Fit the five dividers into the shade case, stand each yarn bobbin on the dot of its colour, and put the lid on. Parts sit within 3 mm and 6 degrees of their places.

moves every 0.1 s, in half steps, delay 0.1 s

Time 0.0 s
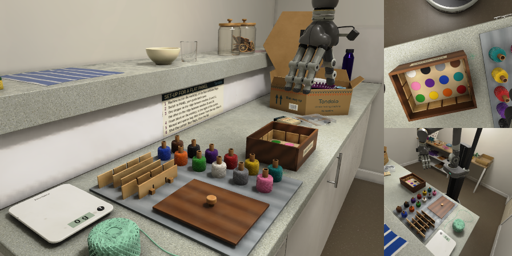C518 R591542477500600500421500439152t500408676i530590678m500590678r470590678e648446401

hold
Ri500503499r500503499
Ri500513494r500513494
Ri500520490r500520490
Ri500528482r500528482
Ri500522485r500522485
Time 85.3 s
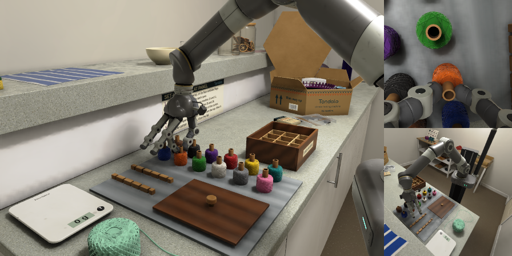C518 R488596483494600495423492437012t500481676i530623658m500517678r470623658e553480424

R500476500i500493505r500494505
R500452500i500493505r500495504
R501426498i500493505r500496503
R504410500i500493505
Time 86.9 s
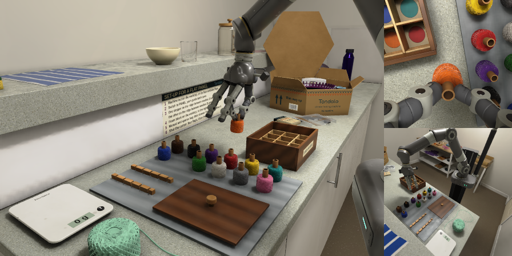C518 R540573500494600495422492437012t500482676i530609669m500516678r470608669e579464420

R597504534
R594504532
R576504526
R553502518
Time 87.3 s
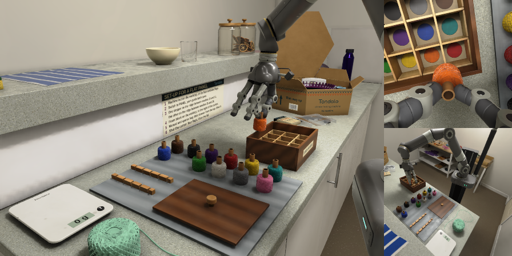C518 R561574507494600495422492437012t500482676i530608669m500516678r470608669e587464423

R527500510
R508500503
hold
R498500499501500498500
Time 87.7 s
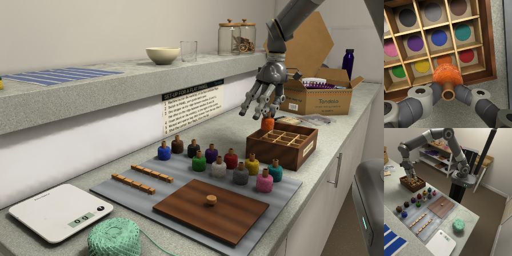C518 R566574509494600495422492437012t500482676i530608669m500516678r470608669e589465424

hold
hold
R500512500
R500528500
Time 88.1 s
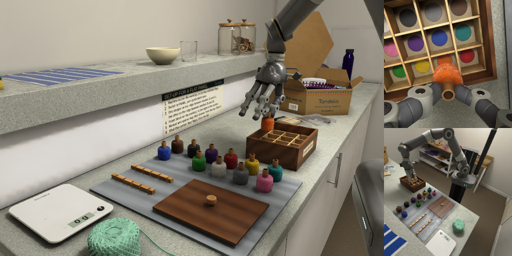C518 R566574509494600496422493437012t500482676i530608669m500516678r470608669e589465424

R500544500
R498552499
R498554499
R500550500
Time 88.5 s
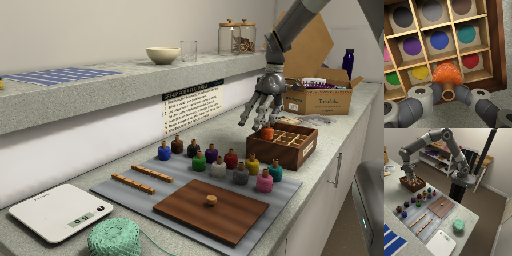C518 R566585509494600495422493437012t500482676i530608669m500516678r470608669e589468427

R500544500
R500534500
R501524498
R501514498t500504499m500495499
